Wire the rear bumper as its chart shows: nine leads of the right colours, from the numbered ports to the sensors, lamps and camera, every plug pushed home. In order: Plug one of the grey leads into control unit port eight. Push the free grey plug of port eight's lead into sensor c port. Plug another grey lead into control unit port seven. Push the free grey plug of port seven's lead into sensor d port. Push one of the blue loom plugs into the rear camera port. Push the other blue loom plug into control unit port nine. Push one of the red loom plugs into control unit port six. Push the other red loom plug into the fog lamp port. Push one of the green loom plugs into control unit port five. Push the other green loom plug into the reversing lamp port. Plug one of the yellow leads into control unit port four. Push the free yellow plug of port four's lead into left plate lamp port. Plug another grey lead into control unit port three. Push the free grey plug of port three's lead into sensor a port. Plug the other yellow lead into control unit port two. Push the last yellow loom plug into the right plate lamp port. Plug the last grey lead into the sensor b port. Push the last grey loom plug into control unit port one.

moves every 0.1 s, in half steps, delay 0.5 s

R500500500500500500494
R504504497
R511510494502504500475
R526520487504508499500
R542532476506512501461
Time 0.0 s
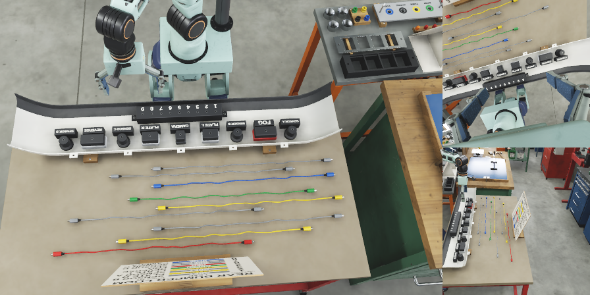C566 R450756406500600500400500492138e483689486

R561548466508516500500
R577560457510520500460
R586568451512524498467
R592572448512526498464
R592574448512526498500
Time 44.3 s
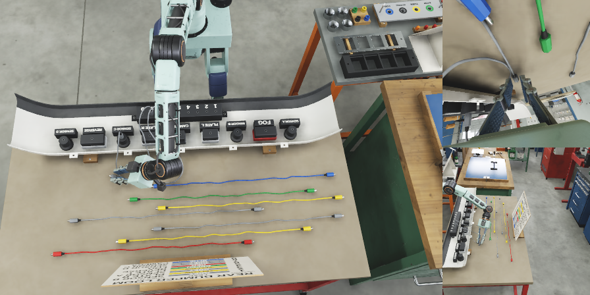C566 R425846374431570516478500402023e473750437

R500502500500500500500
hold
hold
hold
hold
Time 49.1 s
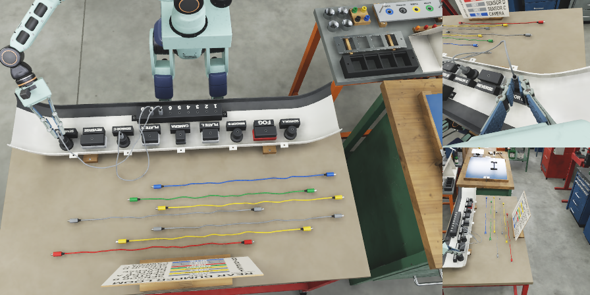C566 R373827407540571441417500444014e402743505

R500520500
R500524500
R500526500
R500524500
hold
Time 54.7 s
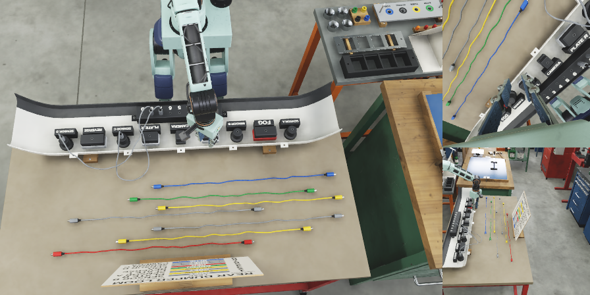C566 R506812395505599509417499555031e482707468

R631500481513530481500
R629500481510528480500
R631500481510528480500
R631500481508530480500
R630500479508530480500
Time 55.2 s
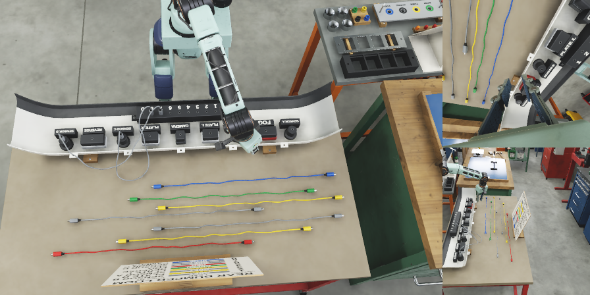C566 R546812390524595521436499577031e495723452

R632500478506530478500
R626508478506530476500
R612534480503532475500
R594566482503532475500
R557594487502528479500
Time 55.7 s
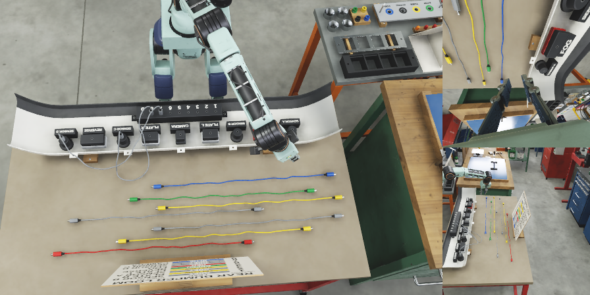C566 R578811385544587522457499590031e505735446

R521608494501522484500
R508600498498514490500
R510580498
R512554500498502498500
R508532500
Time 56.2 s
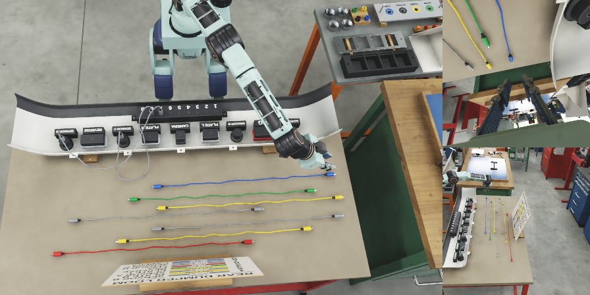C566 R608821381565575512483499598031e515748443

R502512500
hold
hold
hold
hold
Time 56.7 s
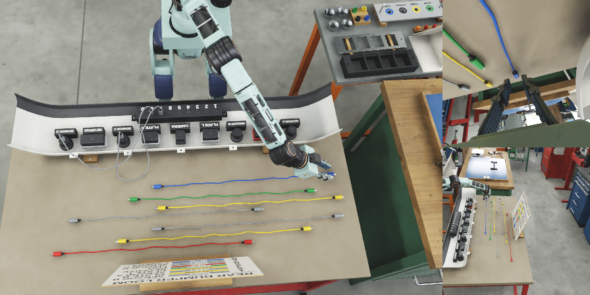C566 R612843381571571507491500600031e514758440

R502504502500500500496
R507506503500498500491
R509512502
R509516502
R507516503
R504510501
R502504500
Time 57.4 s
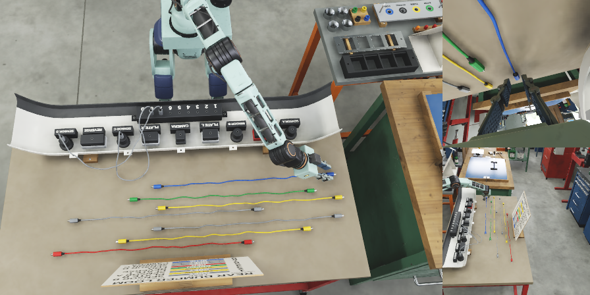C566 R613844381571571506491500600026e514759440

hold
hold
R500500498500500502478
hold
R500500500
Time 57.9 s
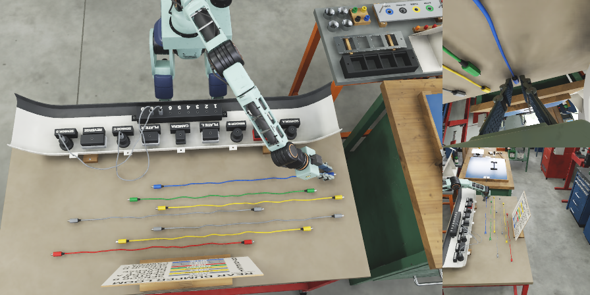C566 R614847381571571507490500600022e516762440

hold
hold
hold
hold
hold
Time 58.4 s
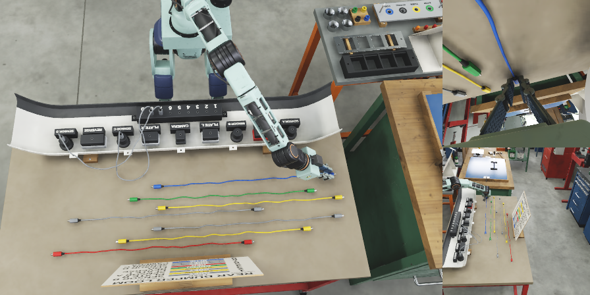C566 R615847381570571507490500600014e516762440

R496492501
R492478500
R485456497e477470498
R481438498e478458502
R481412498501498504500
R486394501500498510500
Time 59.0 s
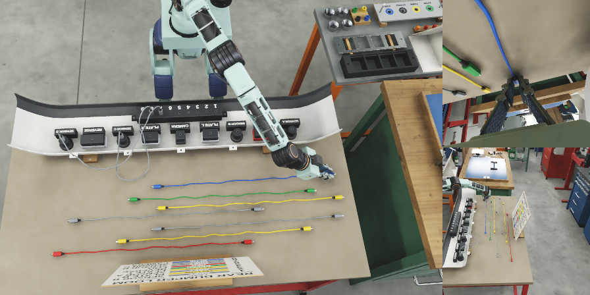C566 R614847381570571507490500600014e516762440

R488382500499500516500
R482382503498500523500
R452404513497500529500
R415432523497500535500
R387462528497500539500
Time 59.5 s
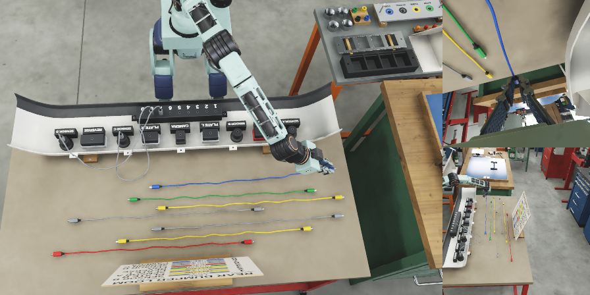C566 R610827381568573507490500599014e513748443

R377490530499498539500
R374502531499498537500
R374502531497500537500
R372502533497500539500
R374504533498500541500
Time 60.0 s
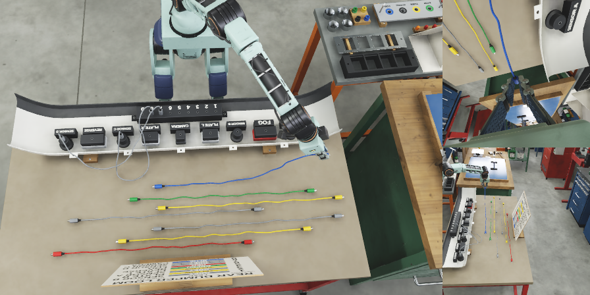C566 R596804384548588504491501600014e515732452

R372504533498500541500e487462537
R370502533498500541500
R370500531499500539500
R374502531499500539500
R374502531498500541500
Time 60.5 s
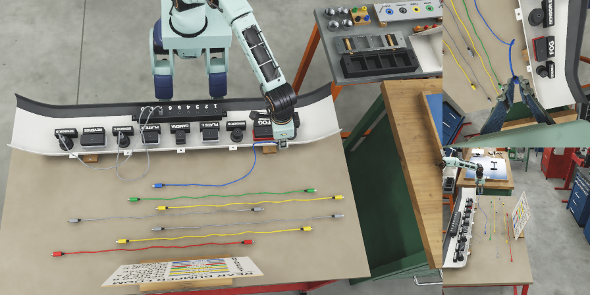C566 R558804393512599501491501600014e509713467

R374500533498500541500
R374500533498500541500
R374502531498500543500
R375504530498500543500
R381512529498500543500
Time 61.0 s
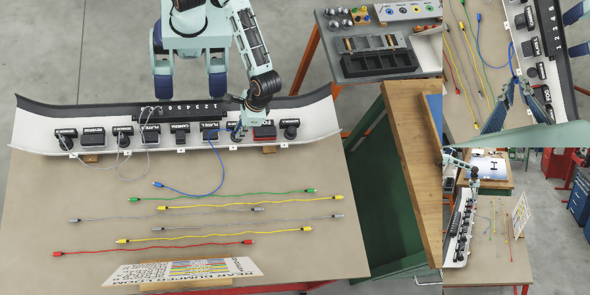C566 R523804402476597498492500600014e506704477

R414544521497500539500
R451574511498500533500
R480584504500500520500
R496570503e526534464
R498548502500498500500e510522476
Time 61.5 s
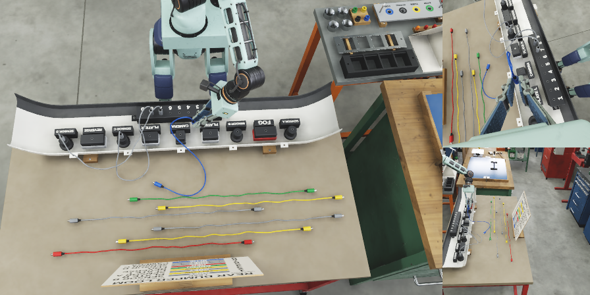C566 R492805410445583496492500600014e506701482

R500530502
R502516502
hold
hold
hold
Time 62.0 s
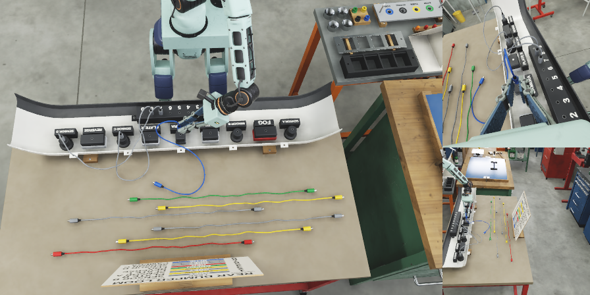C566 R482822412429571496493499600014e515709474

hold
hold
R500502500
R502506500
R502510500
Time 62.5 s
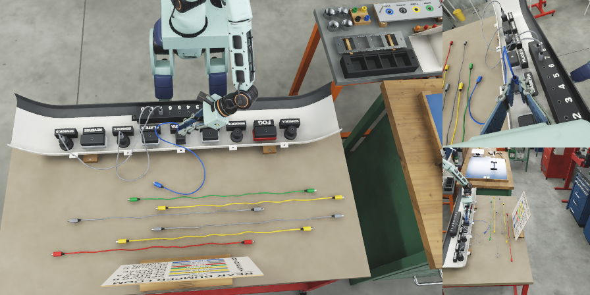C566 R483825412430571495492499600014e515711472

R500510500
R500510500
R500512500
R500512500
R500510500
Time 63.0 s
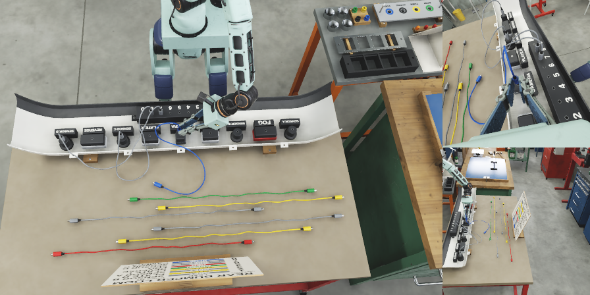C566 R483826412430571495492499600014e516711472

R500512500
R500514500
R500516500
R498520500
R498524500
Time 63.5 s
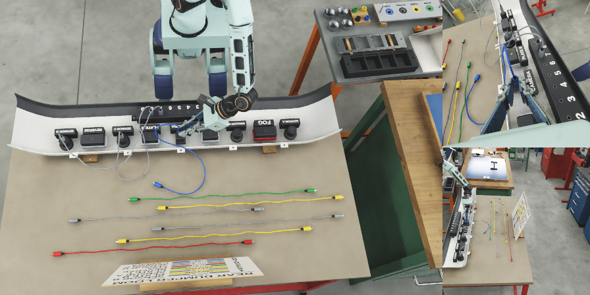C566 R483828412430571495492499600014e517713471

R498526500
hold
hold
hold
R498508500
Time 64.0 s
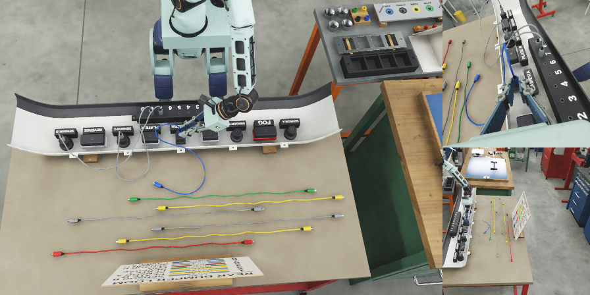C566 R483830412429570495492500600014e518715470

R498500500
R498498500
R498498500500500498510
R500498500500500500508
hold
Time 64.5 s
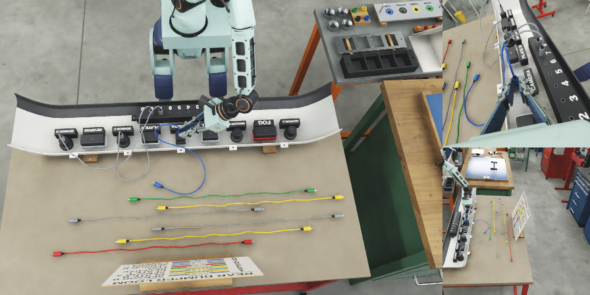C566 R483830412428570495492500600014e519715469

hold
R500502500
hold
hold
hold
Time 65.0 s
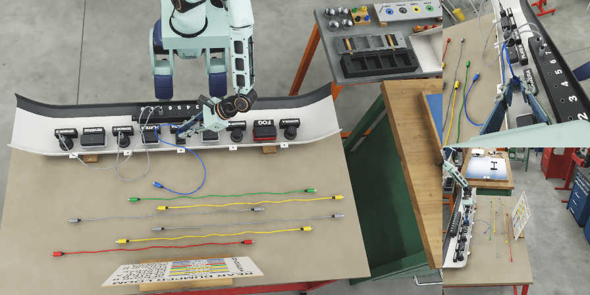C566 R483830412430571495492500600022e517714470

R506492501
R516484501
R529468501
R537450501500500500503
R533426500499492496503
R520410496500484490507
R504428489505470483500
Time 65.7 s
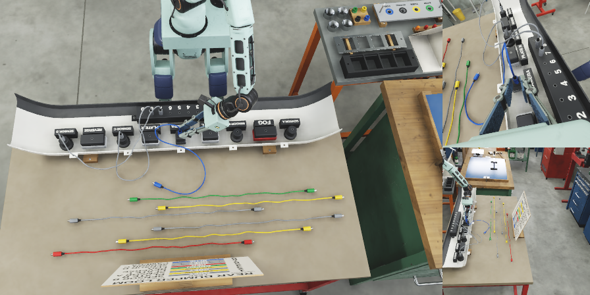C566 R484829412430571495492499600022e518713471

R496460478506460478506
R496480478506462478500
R495486485507470482500
R498492490506480489500
R499496494503488493500
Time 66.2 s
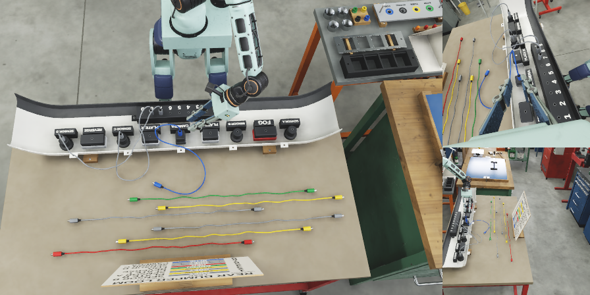C566 R491811412435575489483500599029e513705480

hold
hold
R500500498500500500500
hold
R500500500
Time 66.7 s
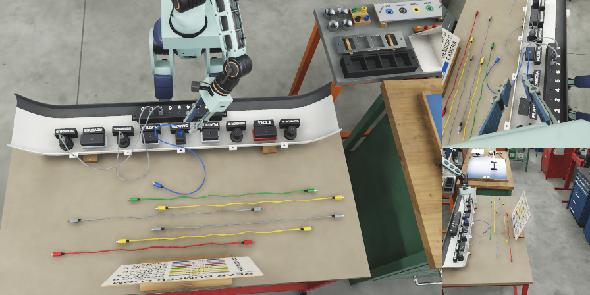C566 R490807408453585477456500590031e500696490

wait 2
B503498500
B511491500
B521482500
B527476500
B528475500
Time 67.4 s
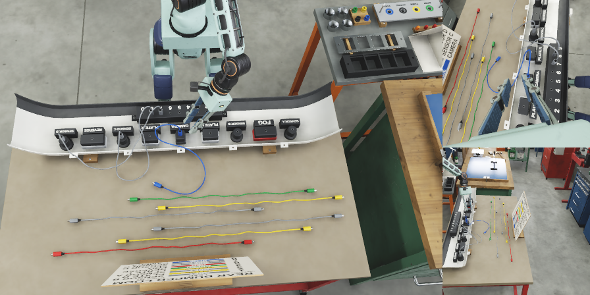C566 R490807407454585476454500589031e499696491

B524479500
B516487500
hold
hold
hold
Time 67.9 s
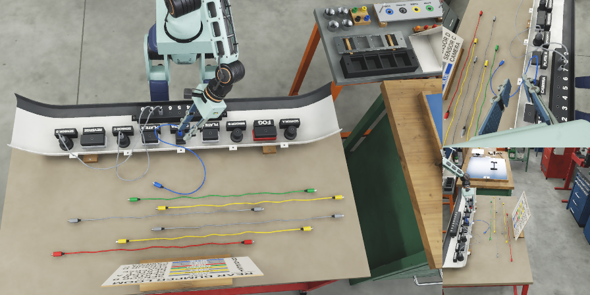C566 R482807397454585476454500589031e491696479

hold
hold
hold
R500500498502496498500
R499500496503490495500
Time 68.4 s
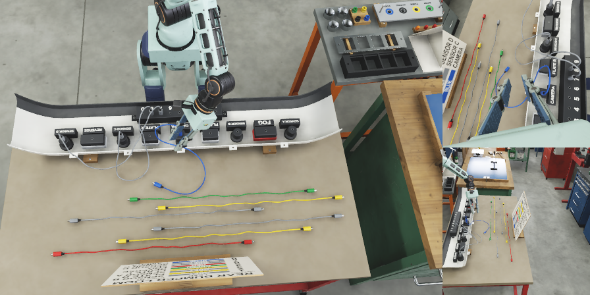C566 R478807392454585476455500589031e488696475

R497502493506482491500
R496502489509472486500
R495502483513462481500
R494504479516454479500
R493504477521450480500
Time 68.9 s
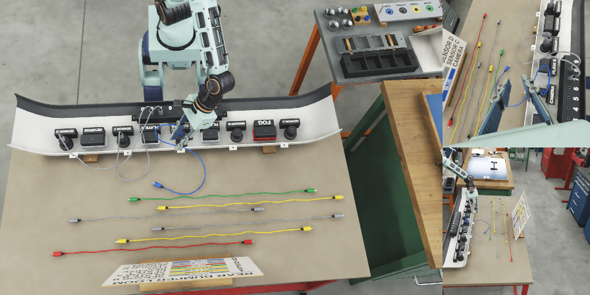C566 R478807391455586476453500588031e488696475

R493504477525448481500
R492506477527446483500
R492506477530444484500
R492506477530444488500
R492506479531446492500
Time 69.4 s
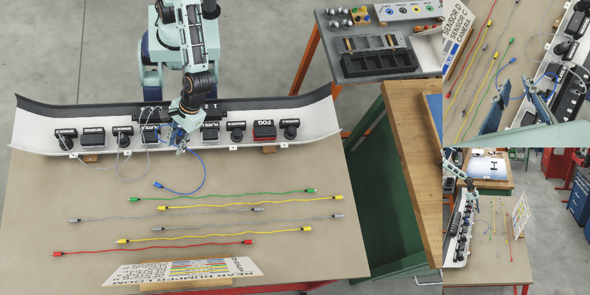C566 R477808387477594476427500568031e480694476

R492506479530446496500
R492506477530446498500
R492506477531446502500
R490506478531446504500
R490506478532446508500
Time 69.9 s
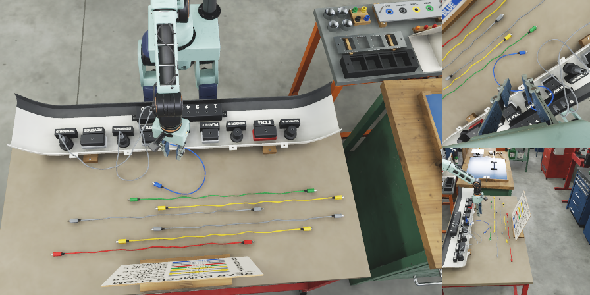C566 R475809381499600497403500523031e471700463

R488506478529446513500
R489506476527446515500
R489506476526446519500
R489508474525446522500
R491512475523446524500
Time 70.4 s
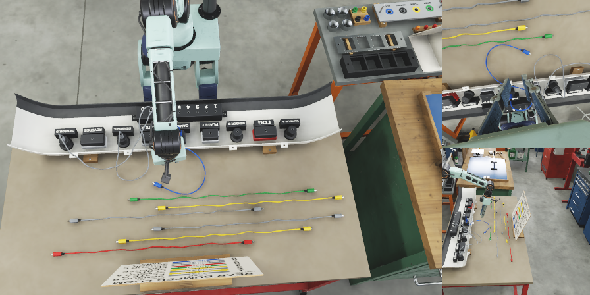C566 R473809375493596526404500472031e469716442

R492540477519448525500
R490570482515450526500
R492596489512462520500
R493606497507476513500
R489598504501488506500
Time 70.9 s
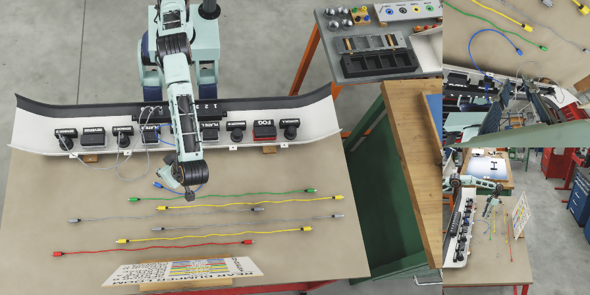C566 R470811368462584538430501429031e478737427

R485576509498494502500
R487548507
R491530504
R496512501
hold
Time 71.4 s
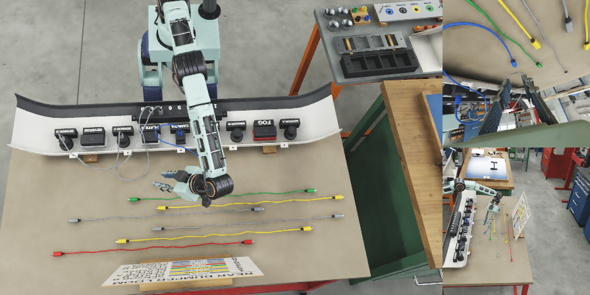C566 R467833365436571530458501409031e489751422

hold
R500500500
hold
hold
hold
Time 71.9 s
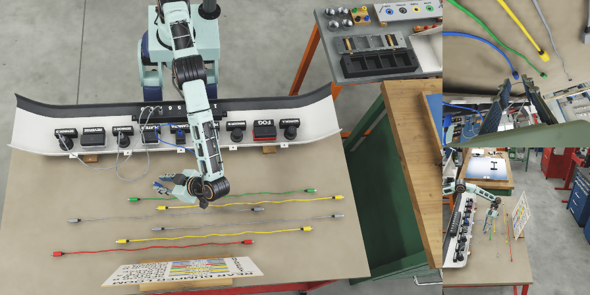C566 R465843366435571529459500409031e489754421

hold
R500500502
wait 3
R500502498500500500495
R498506498500500500491
R496512501
R494516501
R494514501
R496510501
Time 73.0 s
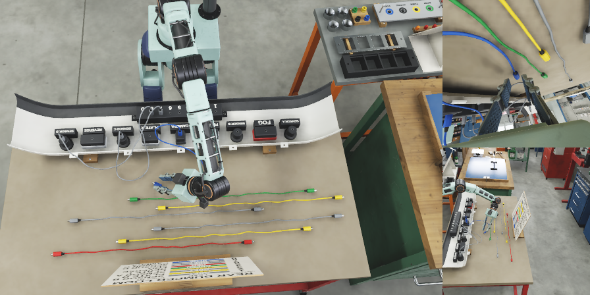C566 R465843366435571529459500409031e489754421

hold
hold
R500500500500500500478
hold
hold
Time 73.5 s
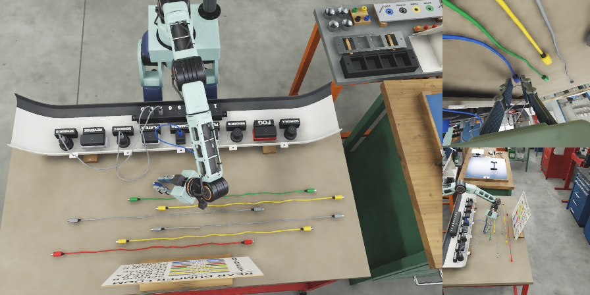C566 R464846366435571529459500409022e488756421

hold
hold
hold
hold
hold
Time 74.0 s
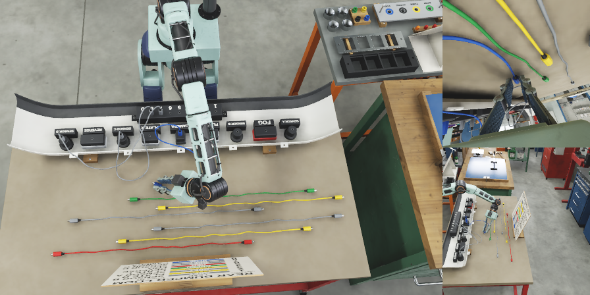C566 R463847367435571529459500409017e488756421

R504490499
R507480497
R513460493
R517444493
R517418493499500496500
R515400493498500492500
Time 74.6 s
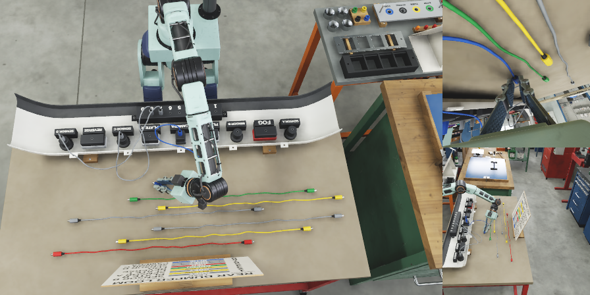C566 R464847367435571529459500409014e488756421

R507386497495500487500
R499384504492502479500
R490400522485502466500
R482420542479502455500
R477454559478502447500
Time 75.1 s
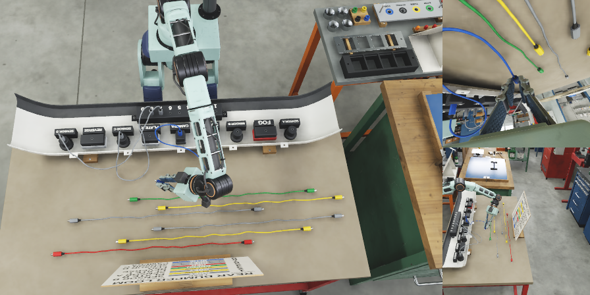C566 R467834365436572528460500409014e489750423

R474482566477502445500
R473496568477502443500
R471498573477500443500
R467498580477500443500
R464498586477502445500
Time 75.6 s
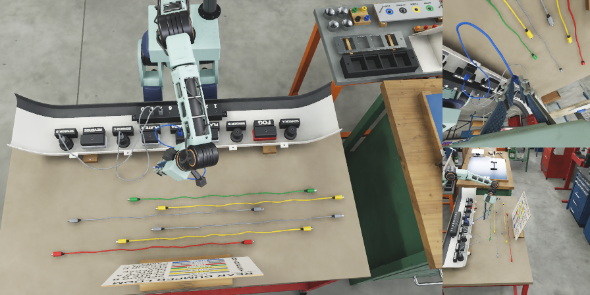C566 R466806369457588519459499409014e477720438

R459500595478502447500
R455500604478500451500
R452498609482500459500
R452500611485500466500
R453506613488498468500
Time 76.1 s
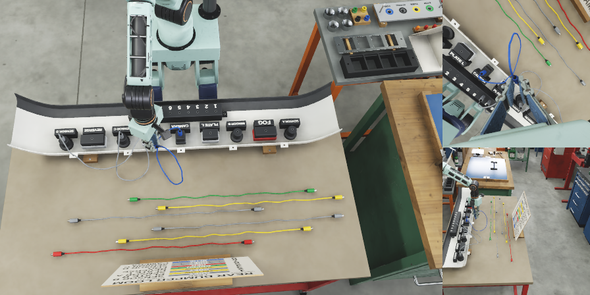C566 R458804389507600496458500409014e458697470

R456516608488498470500
R471546571491498473500
R488576535494498479500
R496580511498498488500
R499568504
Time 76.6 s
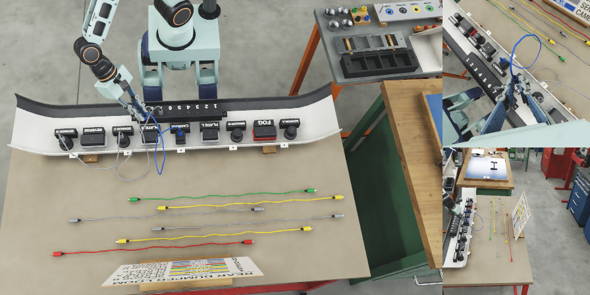C566 R445804421549584475456499410014e452692493

R502546502
R502528500
hold
R500502500
R500500500
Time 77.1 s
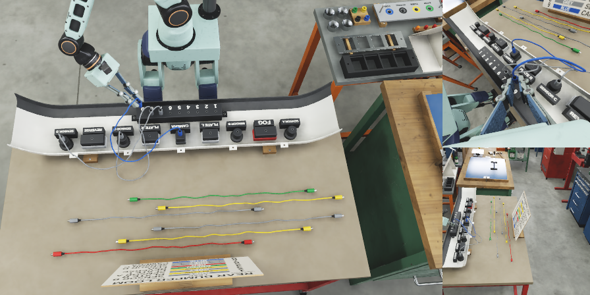C566 R439819433564570469457500410014e432700488

hold
hold
R500502500
R502504498
R501506496
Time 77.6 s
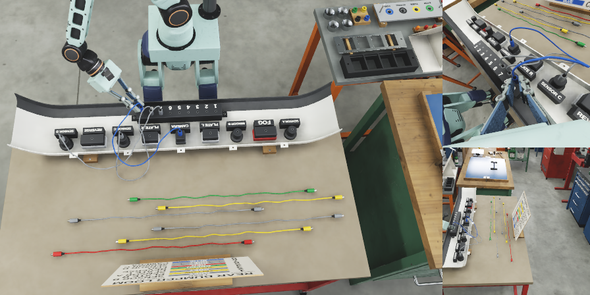C566 R440824434563571470457500410014e430701487

R501510496
R502512500
R500512500
R500510500
R500510500
R500510500
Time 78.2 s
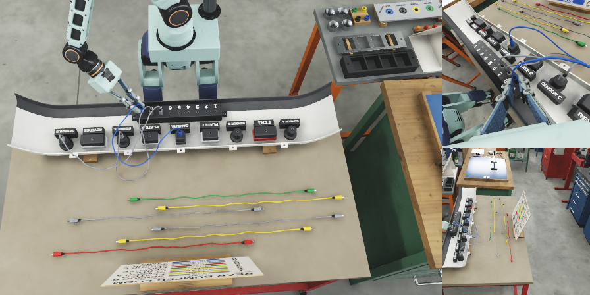C566 R440826433563571470457500410014e428702486

R500512500
R500514500500500500500
R500518500
R500520500
R500524500
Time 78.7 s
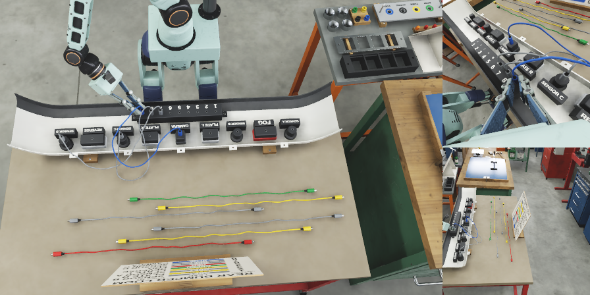C566 R440828433564571470457500410014e426704486

R502524500
hold
hold
hold
R502508500
